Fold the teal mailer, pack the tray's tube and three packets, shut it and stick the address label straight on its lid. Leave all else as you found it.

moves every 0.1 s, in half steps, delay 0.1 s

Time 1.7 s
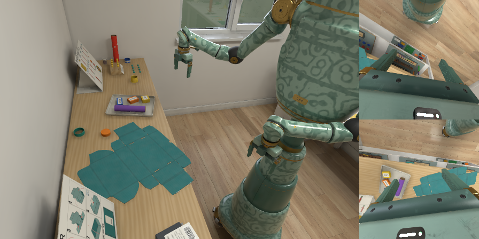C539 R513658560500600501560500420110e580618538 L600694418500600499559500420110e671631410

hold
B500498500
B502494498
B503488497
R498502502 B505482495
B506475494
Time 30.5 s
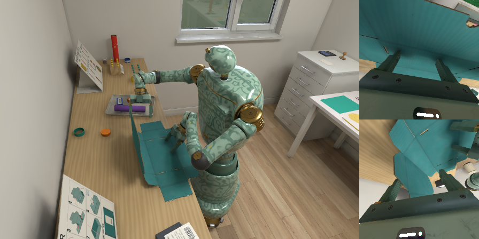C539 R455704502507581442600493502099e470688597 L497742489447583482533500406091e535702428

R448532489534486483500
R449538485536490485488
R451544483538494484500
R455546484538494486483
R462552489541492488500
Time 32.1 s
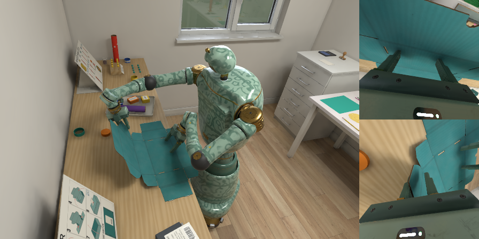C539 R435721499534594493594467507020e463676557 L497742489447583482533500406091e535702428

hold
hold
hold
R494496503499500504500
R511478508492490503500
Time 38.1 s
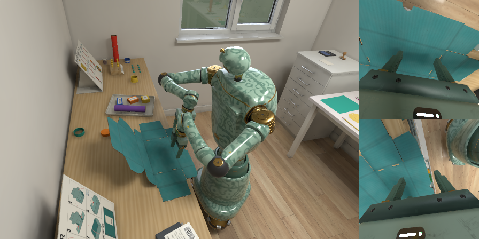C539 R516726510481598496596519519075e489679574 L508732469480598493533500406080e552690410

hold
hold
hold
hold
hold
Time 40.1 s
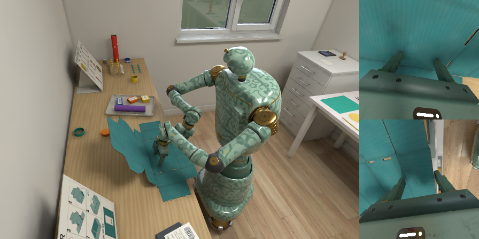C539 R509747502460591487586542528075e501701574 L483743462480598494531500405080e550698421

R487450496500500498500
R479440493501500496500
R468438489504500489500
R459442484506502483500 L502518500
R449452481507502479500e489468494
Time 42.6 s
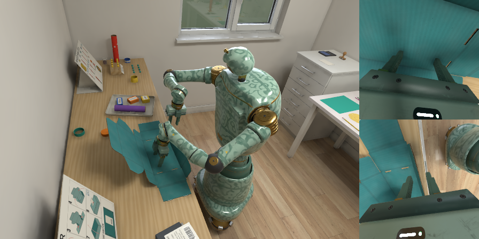C539 R504723517490599496594511531024e495680589 L483743462480598493532500405079e549698421

R509506521
hold
hold
hold
hold
R488544502
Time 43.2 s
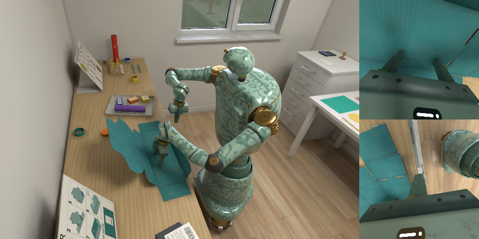C539 R507724524492600497595508531000e497680595 L483743462480598493532500405079e549698421

R477584505
R461590512496498501500
R448566516492498499500
R435526510485498496500e530534536
R429494498482498490500
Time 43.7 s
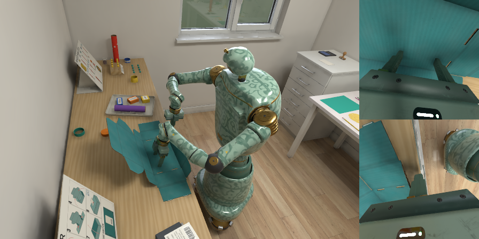C539 R500740526493600495594508532000e503693600 L483743462480598493532500405079e549698421

R434474477479498483500
R445470457477500479500
R463474439479500483500
R481482428486500488500
R503488423496500484500
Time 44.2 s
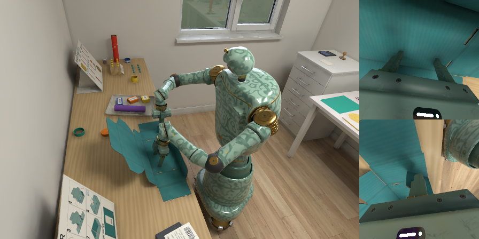C539 R486736519507597477595500532000e503694599 L483743462480598493532500405079e549698421

R520498426505500481500
R539508436514500484500
R553516450519498491500
R556520470518498499500
R543518488512498502500
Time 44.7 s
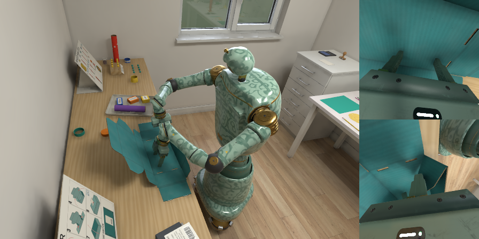C539 R492736502520597483594486532000e498693580 L483743462480598493532500405079e549698421

R493500507498500500500
R445480524484502498500e508510541
R431478553477502507500
R440488571478502515500
R447500577480502515500
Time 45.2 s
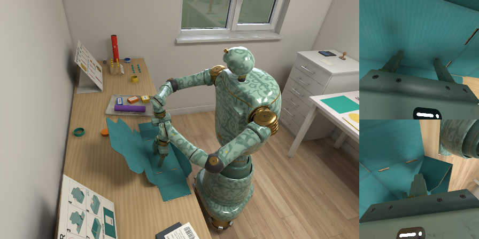C539 R489735505518596479594490532000e499694585 L483743462480598493532500405079e549698421

R441508569481500509500
R429512551474500500500
R414510535465500495500
R406510524462498491500
R406510518465498493500
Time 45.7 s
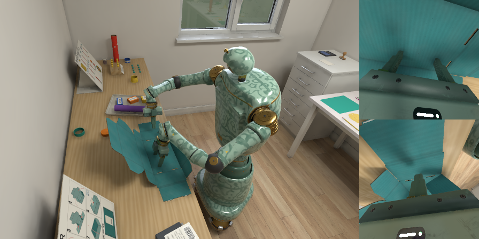C539 R472736521512590457595502532000e506698602 L483743462480598493532500405079e549698421

R404508504473500494500
R402508490483500496500
R403506476492500499500
R412508468
R453518454
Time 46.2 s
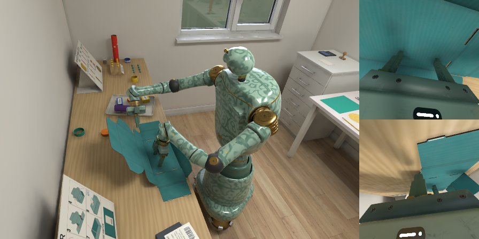C539 R446738522517578439595505532000e501698588 L483743462480598493532500405079e549698421

R500528441
R529526447502502500500
R539514462502500498500
R545490491503500495500
R557474502504500497500
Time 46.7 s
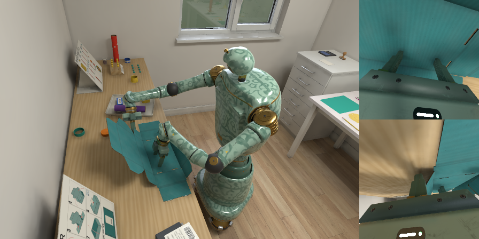C539 R444742512516578440595504531000e500698577 L483743462480598493532500405079e549698421

R562468497507500509500
R564464485509500521500
R560468467517502532500
R552476452522506539500
R539486436528508538500
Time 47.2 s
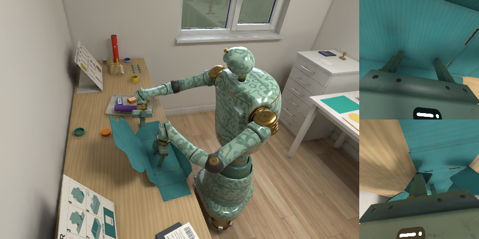C539 R460734509505584446594514531000e504701591 L483743462480598493532500405079e550698421

R526498428533508532500
R505512426535510521500
R490522431533510515500
R478528445526508510500
R474526463517504506500
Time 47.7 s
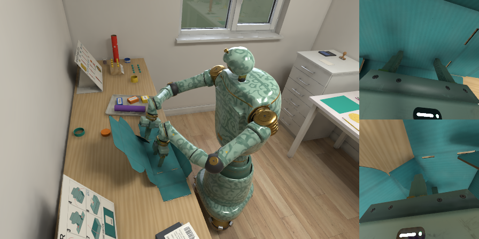C539 R464735492479594473591529530000e499697574 L483743462480598493532500405079e549698421

R495502505498500498500
R521476545478494491500
R521470576465490483500 L502518500
R506478584460486476500
R494490586463488469500
